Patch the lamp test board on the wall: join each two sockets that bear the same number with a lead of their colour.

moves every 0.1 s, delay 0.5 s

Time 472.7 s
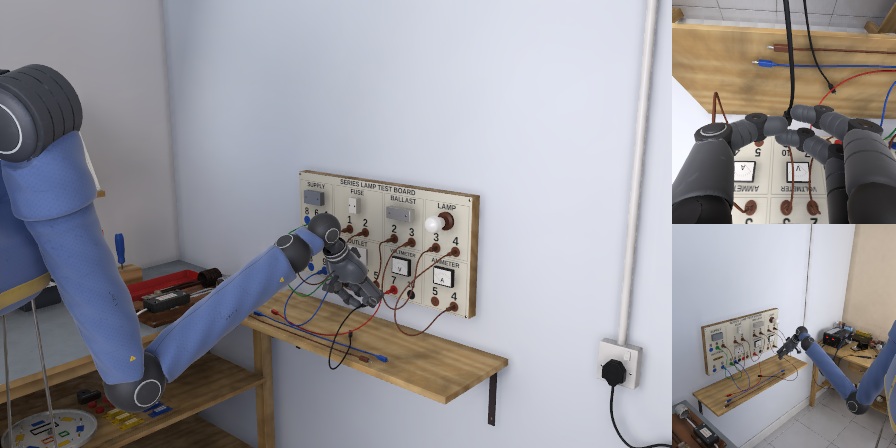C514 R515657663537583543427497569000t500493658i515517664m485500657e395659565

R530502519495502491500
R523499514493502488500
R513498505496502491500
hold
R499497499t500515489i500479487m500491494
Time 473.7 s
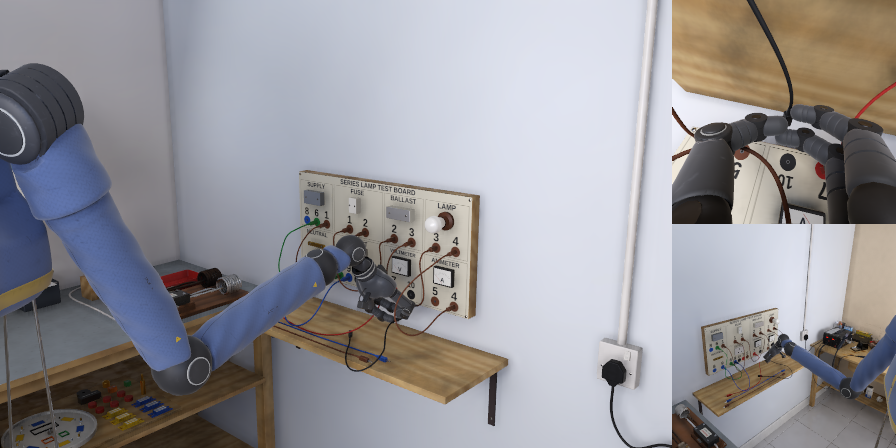C514 R538673684549579536427515567000t500493658i515517664m485500657e418652569

R499497500
R501489506499500500500
R503480513497499500500
R505474517497498500500
R506475517497498500500
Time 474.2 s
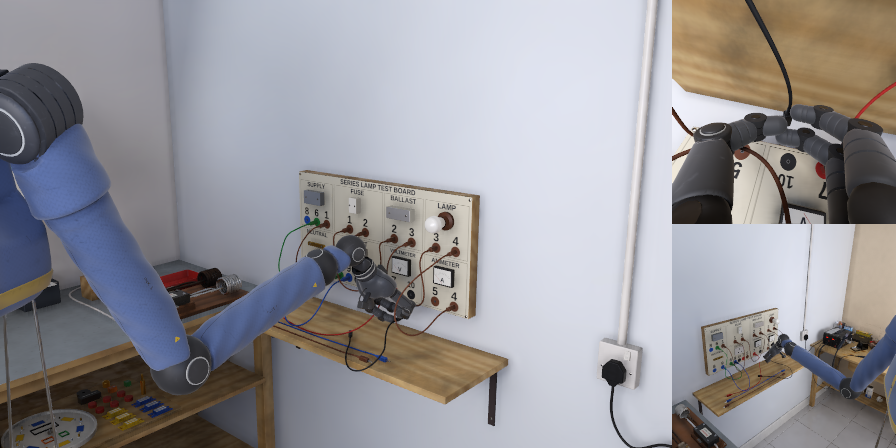C514 R538673684549579536427515567000t500492658i515517664m485501658e417652569

R506482515
R506491510
R505496506
R504498503
R503497503
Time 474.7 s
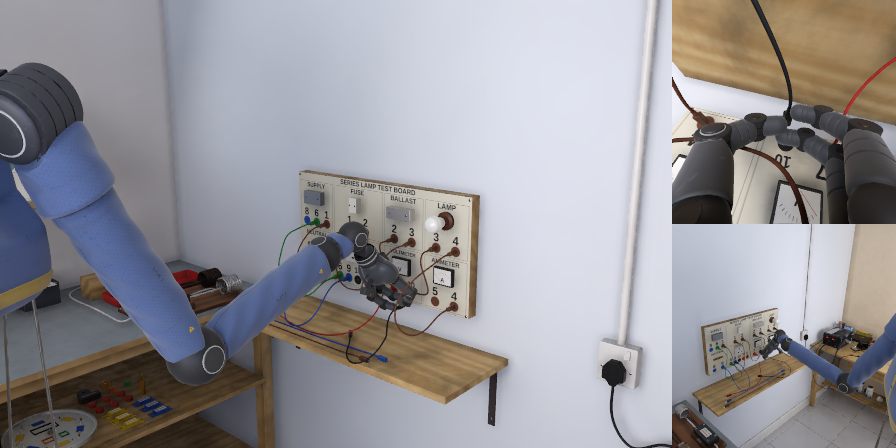C514 R540665690549581534426517565000t500492658i515517664m485501658e425649572

R502497503t500510494i500485492m500496498
Rt500512492i500484490m500494496
R501498501t500513491i500482490m500493496
Rt500515490i500481489m500492495
Rt500516488i500479487m500490494
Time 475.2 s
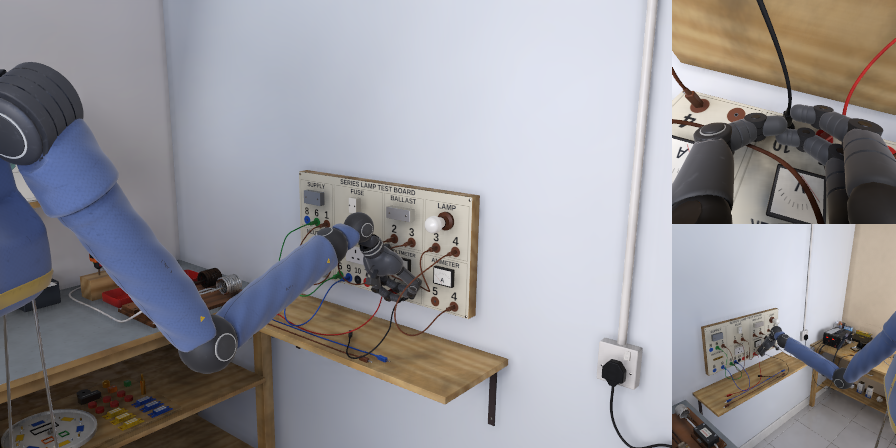C514 R543663694548581533426518564000t500492658i515517664m485501658e430645576

Rt500518487i500477486m500489493
R502498502t500519486i500476485m500489492
R504497504m500489492e501494512
R506497506t500519486
R506497508
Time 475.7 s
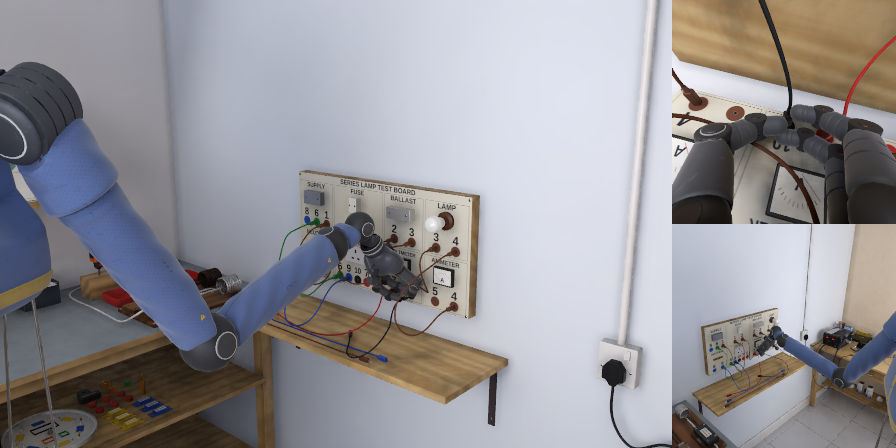C514 R543663695548581533425518564000t500492658i515517664m485500657e430644577

R506497507
R506497506
hold
hold
R502498502t500517488i500477487m500490494
